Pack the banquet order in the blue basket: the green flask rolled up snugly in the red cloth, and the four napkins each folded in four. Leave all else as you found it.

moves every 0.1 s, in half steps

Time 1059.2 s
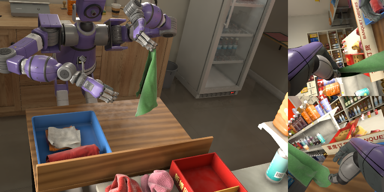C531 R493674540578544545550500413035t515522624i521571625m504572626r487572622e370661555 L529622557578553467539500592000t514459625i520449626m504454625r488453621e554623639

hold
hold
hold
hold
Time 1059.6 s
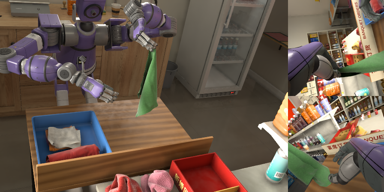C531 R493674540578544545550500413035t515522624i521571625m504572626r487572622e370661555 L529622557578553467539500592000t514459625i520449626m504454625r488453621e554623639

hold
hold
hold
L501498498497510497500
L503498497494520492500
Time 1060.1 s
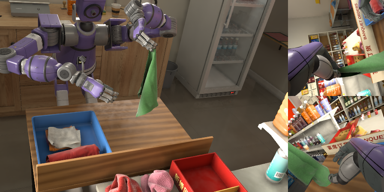C531 R493674540578544545550500413035t515522624i521571625m504572626r487572622e370661555 L529622557577552463543501590000t514459625i520449626m504454625r488453621e555623640

L504500498492526491500
L505500497491526492500
L505500497492526493500
L505498497492526493500
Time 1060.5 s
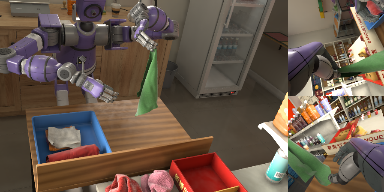C531 R493674540578544545550500413035t515522624i521571625m504572626r487572622e370661555 L530622555571545446559503581000t514459625i520449626m504454625r488453621e559629646

L505500497492526491500
L505500497492526491500
L505500497491526492500
L505500497492526493500
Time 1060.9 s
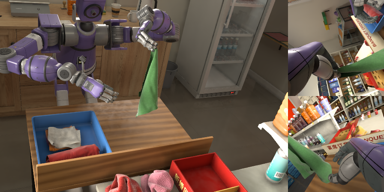C531 R493674540578544545550500413035t515522624i521571625m504572626r487572622e370661555 L531621554564538433572503570000t514459625i520449626m504454625r488453621e562634652

L507500495494526492500
L505500494494526492500
L505500494491526492500
L505500497491528492500
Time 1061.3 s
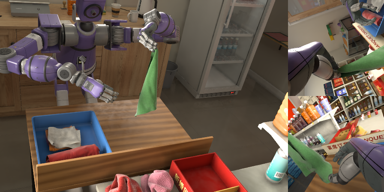C531 R493674540578544545550500413035t515522624i521571625m504572626r487572622e370661555 L531621553550529419585502553000t514459625i520449626m504454625r488453621e564639657

L507500495491526492500
L507500495492524493500
L504500495495516496500
hold
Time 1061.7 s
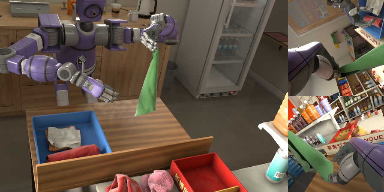C531 R493674540578544545550500413035t515522624i521571625m504572626r487572622e370661555 L532621552539524411591501541000t514459625i520449626m504454625r488453621e564642661

hold
hold
hold
hold
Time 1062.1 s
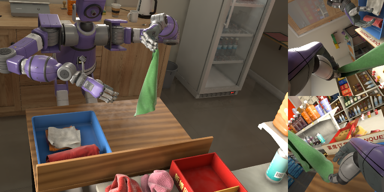C531 R493674540578544545550500413035t515522624i521571625m504572626r487572622e370661555 L532621552539524411591501541000t514459625i520449626m504454625r488453621e564642661

hold
hold
hold
hold
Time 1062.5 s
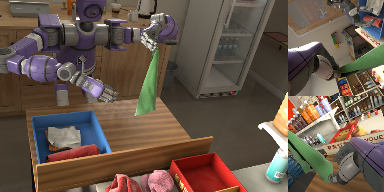C531 R493674540578544545550500413035t515522624i521571625m504572626r487572622e370661555 L532621552539524411591500541000t514459625i520449626m504454625r488453621e564642661

hold
hold
hold
hold
hold
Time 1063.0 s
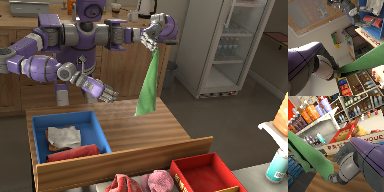C531 R493674540578544545550500413035t515522624i521571625m504572626r487572622e370661555 L532621552539524411591500541000t514459625i520449626m504454625r488453621e564642661

L500500500491496495500
L499502502482492490500
L499504502479490487500
L497502500479490487500
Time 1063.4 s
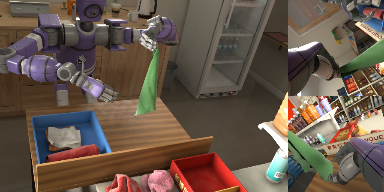C531 R493674540578544545550500413035t515522624i521571625m504572626r487572622e370661555 L532621552545511412589499546000t514459625i520449626m504454625r488453621e565643662

L498502499478490489500
L498502499478492489500
L498502499478492489500
L498502499481492489500
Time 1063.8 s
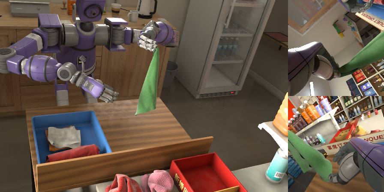C531 R493674540578544545550500413035t515522624i521571625m504572626r487572622e370661555 L532620552551494414586500551000t514459625i520449626m504454625r488453621e565647663

L498500499487494494500
hold
L499500502498498499500
hold
